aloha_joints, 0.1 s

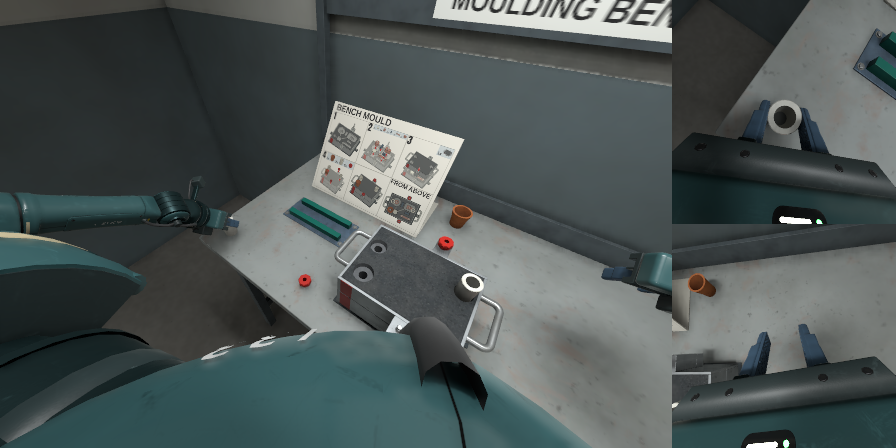R joints 74 85 -84 123 -126 61 57, 460 -382 213, 57 -9 -82, -15 -99 1, 40. L joints 57 83 -93 96 -130 24 46, 457 491 50, 58 4 -81, 8 -100 1, 38. Torso joints 436. Base. Camera 104 26 582, 63 22 -74, 33 -95 0
[0.988, 1.441, -1.628, 1.676, -2.261, 0.412, 0.796, 0.35, 1.299, 1.476, -1.459, 2.155, -2.195, 1.071, 0.995, 0.36, 0.436, 0.000, 0.000, 0.000]

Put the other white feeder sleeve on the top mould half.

[1.024, 1.488, -1.597, 1.757, -2.206, 0.481, 0.740, 0.00, 1.299, 1.477, -1.459, 2.155, -2.195, 1.071, 0.994, 0.36, 0.436, 0.000, 0.000, 0.000]
